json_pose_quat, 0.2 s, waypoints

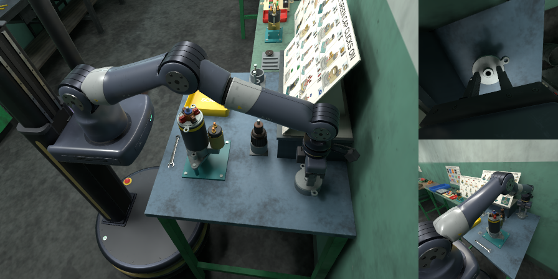R 718 -96 52, 0 -1 -100, 0 -100 1, 38. Base. Camera 617 -575 793, -22 61 -76, 97 17 -14
{"arm": {"position": [0.718, -0.096, 0.052], "rotation": [0.003, 1.000, 0.002, -0.002], "gripper": 0.038}, "base": [0.000, 0.000, 0.000]}

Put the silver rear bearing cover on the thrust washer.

{"arm": {"position": [0.719, -0.096, 0.047]}, "base": [0.001, -0.001, 0.000]}
